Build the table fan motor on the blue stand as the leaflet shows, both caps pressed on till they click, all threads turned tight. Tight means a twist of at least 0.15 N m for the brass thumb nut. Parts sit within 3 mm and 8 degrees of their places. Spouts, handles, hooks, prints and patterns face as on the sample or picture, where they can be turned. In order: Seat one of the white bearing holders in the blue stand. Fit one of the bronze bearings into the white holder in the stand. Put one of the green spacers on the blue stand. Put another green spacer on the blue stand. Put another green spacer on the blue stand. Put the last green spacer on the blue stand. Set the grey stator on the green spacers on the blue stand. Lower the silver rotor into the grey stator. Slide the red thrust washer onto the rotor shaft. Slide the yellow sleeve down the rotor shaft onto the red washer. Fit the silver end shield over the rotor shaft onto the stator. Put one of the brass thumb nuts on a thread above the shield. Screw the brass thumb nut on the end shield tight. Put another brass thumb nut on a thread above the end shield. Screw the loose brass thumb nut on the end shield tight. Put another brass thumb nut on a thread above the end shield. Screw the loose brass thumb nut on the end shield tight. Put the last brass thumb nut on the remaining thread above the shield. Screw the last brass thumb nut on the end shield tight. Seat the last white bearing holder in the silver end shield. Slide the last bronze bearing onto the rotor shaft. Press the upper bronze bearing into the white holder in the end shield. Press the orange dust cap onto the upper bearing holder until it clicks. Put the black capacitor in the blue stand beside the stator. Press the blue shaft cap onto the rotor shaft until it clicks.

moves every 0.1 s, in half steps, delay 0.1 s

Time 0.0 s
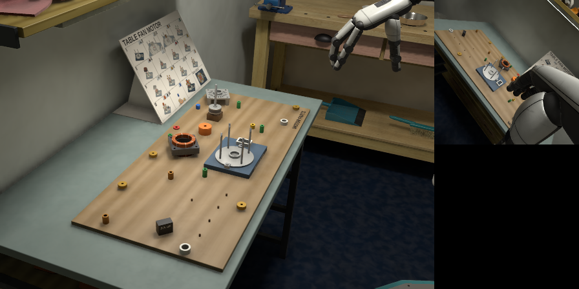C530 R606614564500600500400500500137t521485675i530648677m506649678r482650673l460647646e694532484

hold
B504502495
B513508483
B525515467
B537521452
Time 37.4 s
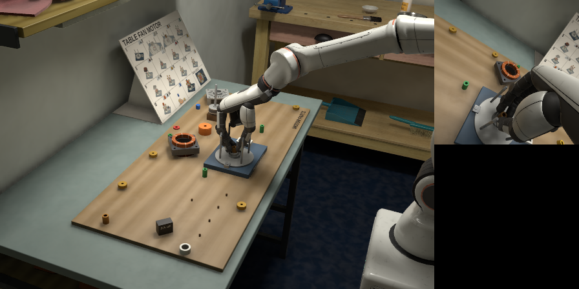C530 R519672548502600493412505547007t521553676i534581678m509580677r486560580l469559572e633571492

R503486501502500503500t500495500i500506500m500506500r500500502l500499502
R504470499506500508500t500495500i500507500m500507500r500498506
R504464499507500510500i500504500m500504501r500499504l501497507
R503466498504500509500m500501501r500498509l501498505
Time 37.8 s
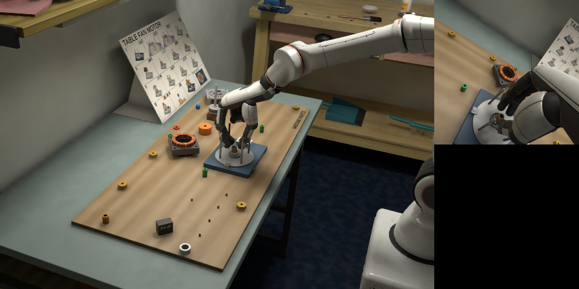C530 R520668548498600496412500547018t521548676i534587678m509587677r486558584l469558574e636570491

R502480499502500506500i500499500
Rr500499506l500500502
Rr500500503l500500502
Rr500500503l500500502
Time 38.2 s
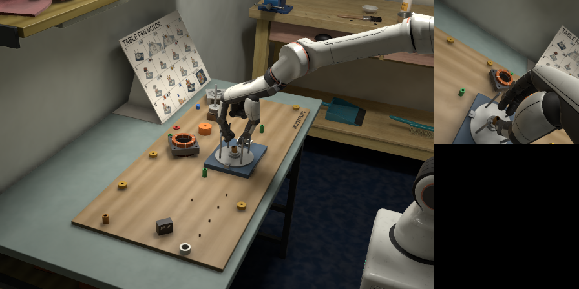C530 R520665548494600497412496547019t521547676i534587678m509587678r486557591l469556580e639570489

Rl501500502
R500506500499500498500l501500502
R500516500499500496500l501500503
R500520500498500494500
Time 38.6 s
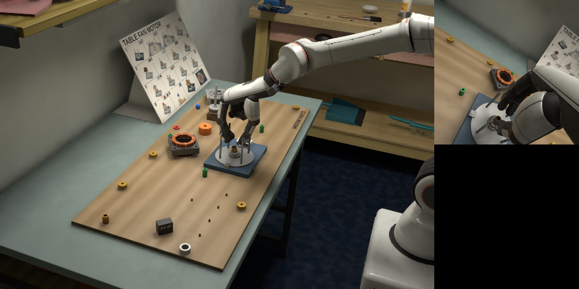C530 R520666548495600497412497547019t521547676i534587678m509587678r486557594l470556582e639570489

R500520500497500495500t500501500i500497500m500497500l500499502
R500518500497500495500t500504500i500495500m500495500
R500518500497500495500i500494500m500495500
R500510500i500494500m500495500
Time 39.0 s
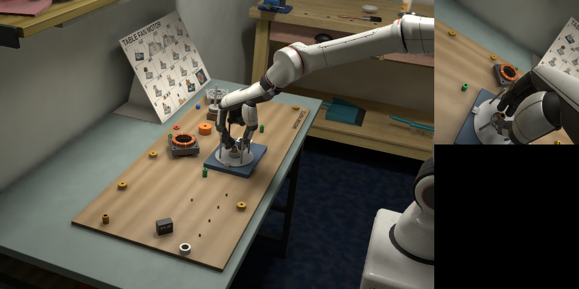C530 R519671548500600495412502547013t521549676i534583678m509583678r486557594l470555585e635570491

Rt500503500i500494500m500498500
Rt500503501i500494500m500501500
Rt500503500i500499499
Rt500501499i499497498m500498499
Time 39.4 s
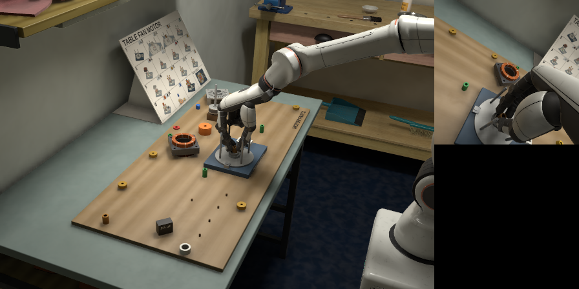C530 R519671548500600494412503547007t521552677i534578679m509581678r486557594l470555585e634570492

Rt501507497i498494498m500494498r500500497l501501498
Rt501511496i498491497m499492497r500500496l501501496
Rm499494498r500500496
Rt501509497i499495498m500497499r500500496l501501496
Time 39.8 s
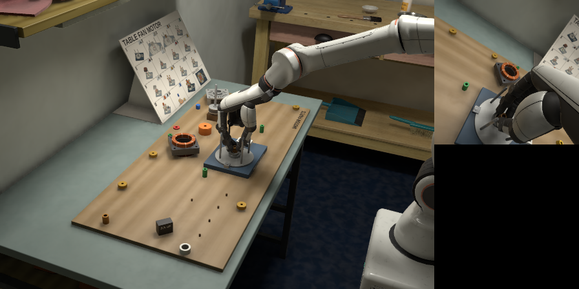C530 R519671548500600494412503547004t521553676i534576678m509579677r486557591l470556582e634570491

R503500501501500502500r500500496l501501496
Rm500497499r500500496
R502498499501500502500r500501496l500501497
Rr499501496l500500497
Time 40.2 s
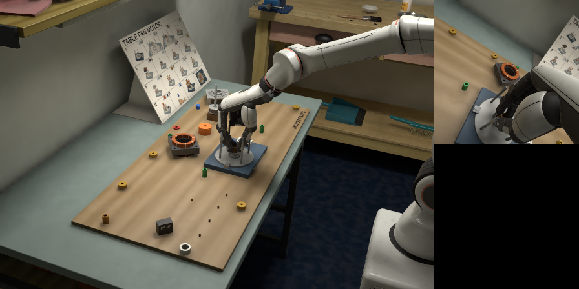C530 R520671548500600495412502547004t521553676i534577678m509579678r486557586l471557578e635570491

R503500501501500502500r499501496l500501497
R503500501r499501496l500501497
R502498499501500502500
R502500499501500502500r500502498l500501498
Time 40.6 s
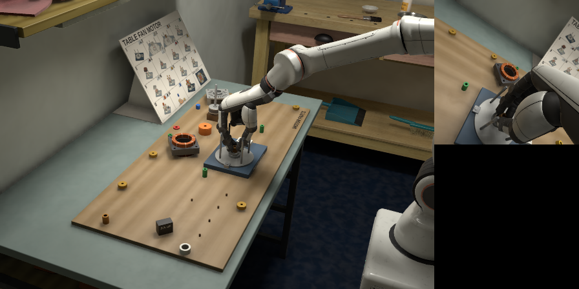C530 R520671548499600495412501547004t521553676i534577678m509579678r486558581l469558574e635570491

R502500499501500502500
R503500501501500502500
Rm500496498r499502499
R503498501501500502500
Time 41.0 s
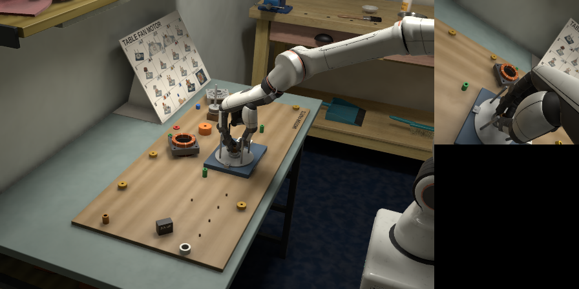C530 R520671548497600496412499547004t521553676i534577678m509579678r486560580l469559572e636570491

hold
R503500498499500503500
hold
R503498501501500502500
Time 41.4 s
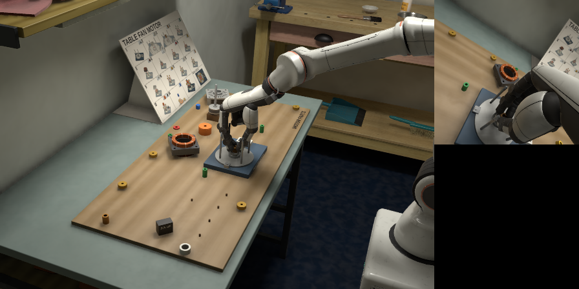C530 R520671547496600497412498547004t521553676i534577678m509579677r485561579l469559572e637570490

R503500501501500502500
R502500499501500502500
R502500499501500502500
R502500499501500502500
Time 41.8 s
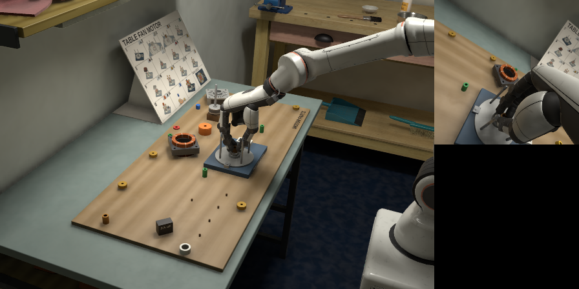C530 R520671547495600497412497547004t521553676i534577678m509579677r485561579l469559572e637570490

R503498501501500502500
R503500501501500502500t501510497i498494498m500495498
R503500501501500502500t501508498i499495498m500496498
R502500499501500502500
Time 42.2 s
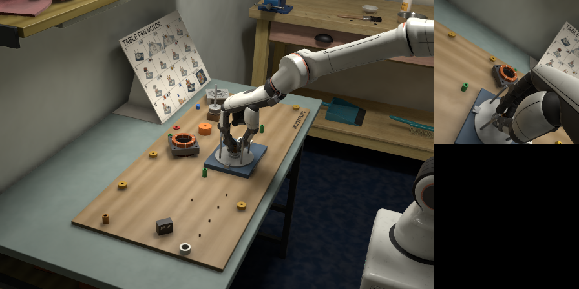C530 R520671547493600498412495547004t521553676i534577678m509579677r485561579l469559572e638570489

R502500499501500502500
hold
R504500499501500502500
hold
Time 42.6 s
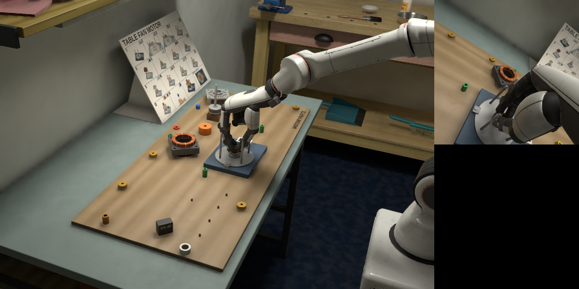C530 R520671547493600499412494547004t521553676i534577678m509579677r485561579l469559572e639570489

R502500499501500502500t501509497
Rt501511497i498494498m499495498
Rt501512496i498493498m499494498
Rt501513496m499494497
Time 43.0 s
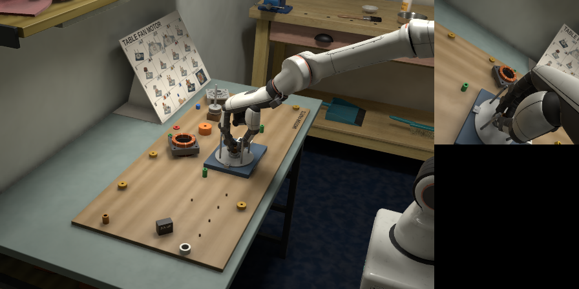C530 R520671547492600500412493547004t521553676i534577678m509579677r485561579l469559572e639570489

hold
Rt502514496i498492497m500493497
Rt502512496i498493497m500494497
R501500502t501509497i498494498m500495498
R501502502499500498500t501511497i498493498
Rt501511497i499494498
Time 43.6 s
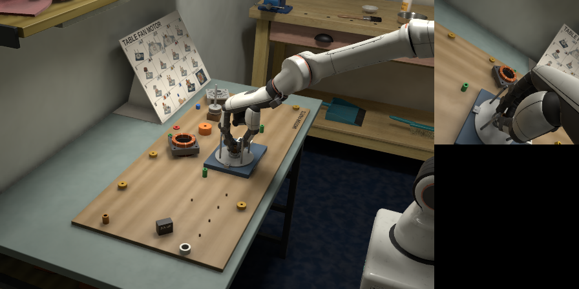C530 R520671547492600500412493547003t521553676i534577678m509579677r485561579l469559572e639570489

R501504502t502513496i498492497m500494497
R501506502t502514495m500493497
R502508499499500498500t502515495i498492497
R502508499
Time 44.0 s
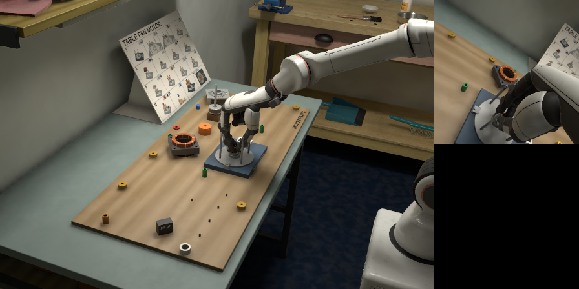C530 R520672547492600499412494547003t522554676i534577678m509579677r485561579l469559572e639570489

Ri498491497
R503508501
hold
hold
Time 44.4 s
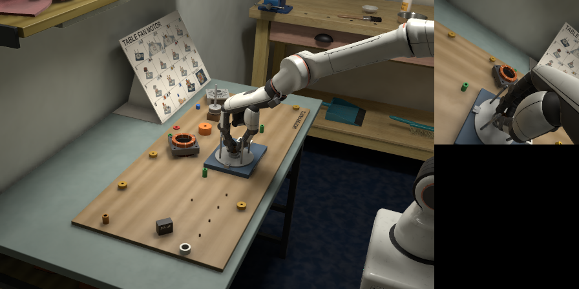C530 R520672548493600499412494547003t522554676i534577678m509579677r485561579l469559572e638570489

R502510499t501517494i497490496m499492496
R503512498t502519494i497489496m499491496
R503512498t502519493
R502514499
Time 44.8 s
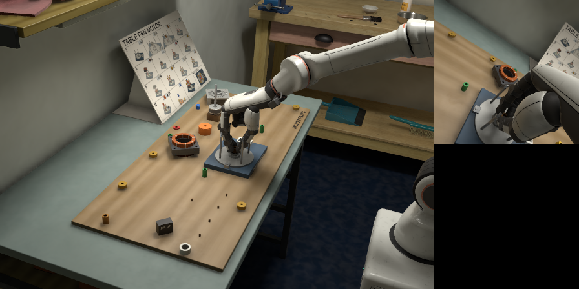C530 R520672547493600499412494547002t521554676i534576678m509579677r485561579l469559572e638570489

hold
hold
hold
R503506501t501510497i499495498m500496498
R503500501t500499500i500499500m500499500
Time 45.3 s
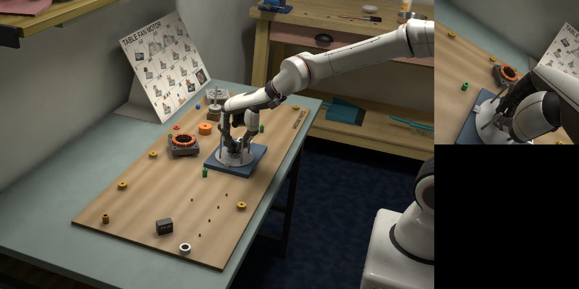C530 R520673547493600499412494547002t521554676i534576678m509578677r485561579l469559572e638570489

R502498499i500501500m500501500
Rt500498500i499501500m500501500
Rt500499500i499502500m500502500
Rt500499500
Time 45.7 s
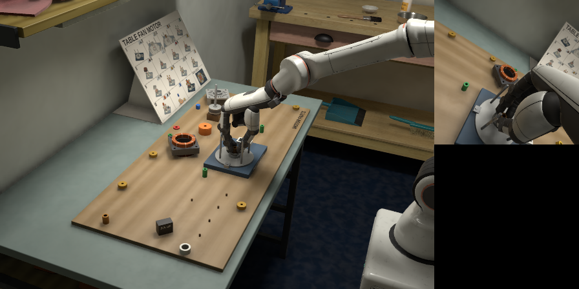C530 R520672547493600499412494547007t521552676i534578679m509580677r485561579l469559572e638570489

R503492501m500502500
R501484502
R501486502t500501500i500500499m500501499
Ri500503499r501499502l500499502
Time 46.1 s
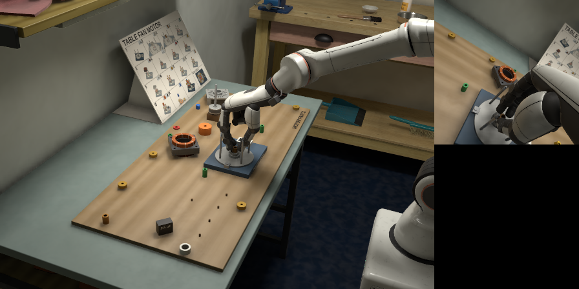C530 R520670547493600499412494547009t521551676i534579679m509582677r485561579l469559572e639570489

Rt500500501i500504499m500500501r501495505l501496504
Rt500499500i500504500r501497508l500499506
Rt500501500i500498500r500498512l501498511
R502500499t500505500m500495500
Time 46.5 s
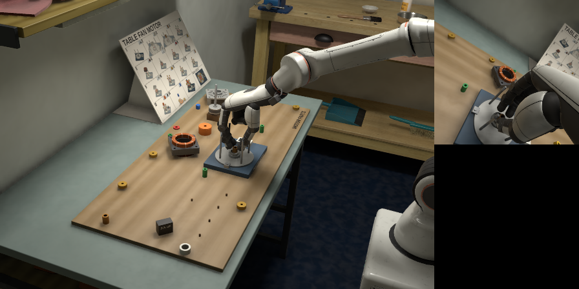C530 R520670547493600499412495547011t521551676i533583678m509582678r487557586l469557577e639570489

R502502499t500504500i500496500
Rt500504500i500496500m500495500
Rt500499500i500496500m500499500
Ri500496500
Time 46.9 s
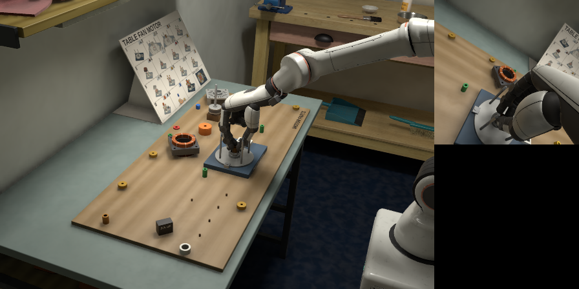C530 R520670547493600499412494547003t521554677i534578678m509578678r486557594l470556585e639570489

Rt500500499m500499499
Rt501507498i499499499m500496498r500500499l501500499
Rr500501497l501500497
R501502502r500500496l501500496
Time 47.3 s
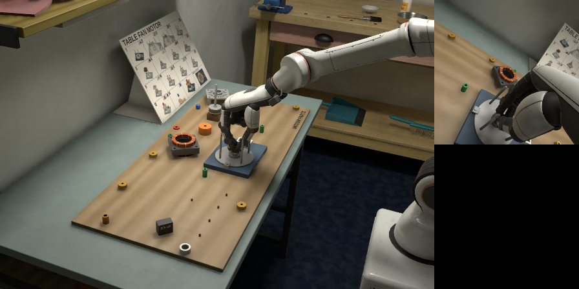C530 R520671547493600499412494547000t522555676i533576678m509578678r486557593l470556585e639570489

R500504500499500498500t500504499r500500496l500500496
R500504500r499500496l500500497
R500506500i500498499r499501497l500501497
R500508500499500498500
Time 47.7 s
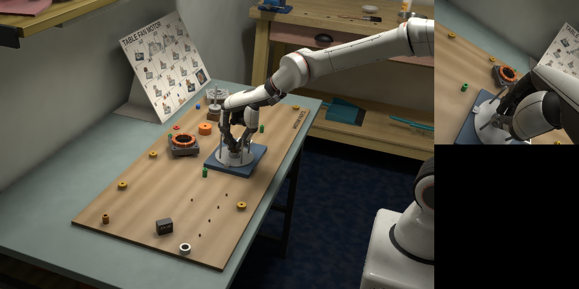C530 R520671547494600498412495547000t522556676i533576677m509578678r486557588l470556580e638570489

R500512500i500499500
R500514500m500496499
R502514499
R502518499499500498500
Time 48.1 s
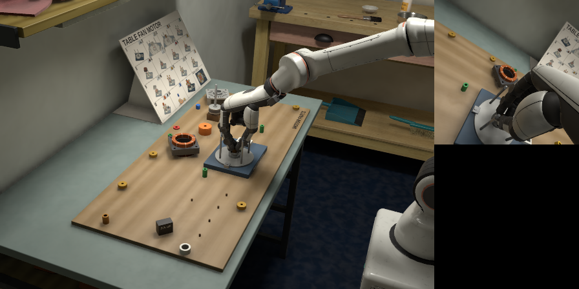C530 R520671547494600498412496547000t522556676i533576677m509578678r486558587l470557578e638570490

R500518500
hold
R502516499
hold
